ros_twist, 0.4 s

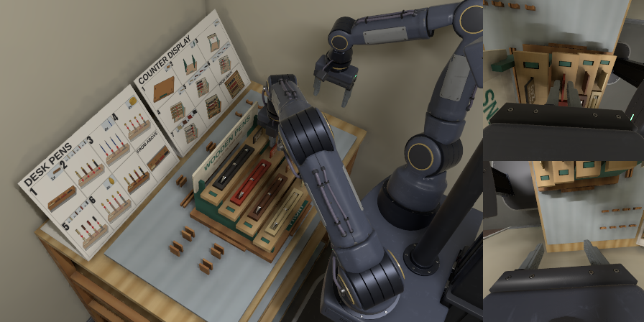R 385 -289 1056, 0 0 -100, 100 0 0, 80. L 454 -100 984, 0 0 -100, -100 0 0, 14. Base. Camera 67 712 2058, 32 -52 -79, -84 -54 1

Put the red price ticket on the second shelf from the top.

right_twist: {linear: {x: 0.000, y: 0.000, z: 0.000}, angular: {x: 0.00, y: 0.00, z: 0.00}}
right_gripper: {position: 0.080}
left_twist: {linear: {x: -0.069, y: 0.064, z: 0.140}, angular: {x: 0.00, y: 0.00, z: -0.02}}
left_gripper: {position: 0.044}
cmd_vel: {linear: {x: 0.000, y: 0.000}, angular: {z: 0.000}}
